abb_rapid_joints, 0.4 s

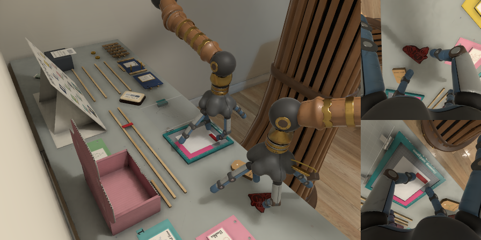R joints 28 58 -118 109 50 -78 3, 433 20 43, 0 0 -100, -2 100 0, 43, tips 0 -32 179, 146 0 157, 0 31 179, -146 0 157. L joints 69 73 -128 115 56 -65 -56, 484 324 60, 0 0 -100, 43 90 0, 71, tips 0 45 179, 144 0 160, 0 -45 179, -146 0 158. Torso joints 512. Base. Camera 988 649 744, -42 -66 -62, -86 52 3
T_ROB_R: MoveAbsJ [27.9,58.2,-118.0,109.3,49.7,-78.2,2.9], vmax, fine, tool0;
T_ROB_R: g_MoveTo 43.0;
T_ROB_R: Set_thumb [0.0,-31.6,178.6];
T_ROB_R: Set_index [145.9,0.0,157.1];
T_ROB_R: Set_middle [0.0,31.0,178.7];
T_ROB_R: Set_ring [-145.9,0.0,157.1];
T_ROB_L: MoveAbsJ [68.7,73.4,-127.9,115.0,55.8,-65.5,-56.0], vmax, fine, tool0;
T_ROB_L: g_MoveTo 70.7;
T_ROB_L: Set_thumb [0.0,45.3,178.7];
T_ROB_L: Set_index [143.5,0.0,159.8];
T_ROB_L: Set_middle [-0.3,-45.0,178.6];
T_ROB_L: Set_ring [-145.7,-0.1,157.6];
Set_torso [511.6];
Set_base [0.0,0.0,0.0];

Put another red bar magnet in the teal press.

T_ROB_R: MoveAbsJ [35.6,58.4,-114.7,107.5,51.7,-79.5,11.8], vmax, fine, tool0;
T_ROB_R: g_MoveTo 48.2;
T_ROB_R: Set_thumb [0.0,-33.9,178.6];
T_ROB_R: Set_index [145.6,0.0,157.2];
T_ROB_R: Set_middle [0.0,34.0,178.9];
T_ROB_R: Set_ring [-145.6,0.0,157.2];
T_ROB_L: g_MoveTo 71.0;
T_ROB_L: Set_thumb [0.0,45.7,179.4];
T_ROB_L: Set_index [147.1,0.0,156.4];
T_ROB_L: Set_middle [-0.3,-44.8,179.0];
T_ROB_L: Set_ring [-145.8,-0.1,157.5];
Set_base [0.1,0.0,0.0];
